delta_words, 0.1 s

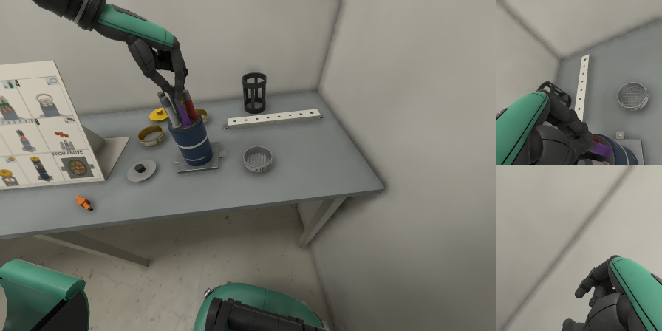R 176 -298 262, 13 82 56, 19 -58 79, 17, tips 15 24 124, 15 70 126, 6 43 74, -10 40 66, -22 39 60. L -157 163 325, 0 100 1, -82 0 -57, 0, tips 15 -46 123, 24 -50 125, 5 -49 124, -10 -42 57, -22 -41 52. Base. Head 13 38. Camera 389, -4 78 63, 100 5 0

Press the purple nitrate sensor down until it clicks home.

R down 1 away 4 tipaway 0 open 1t500500500i500500500m500500500r500500500l500500500 L left 2 up 9 away 3 tipnear 1 cw 2t503482492i498510496m500508496r500499499l500499499 B500500500
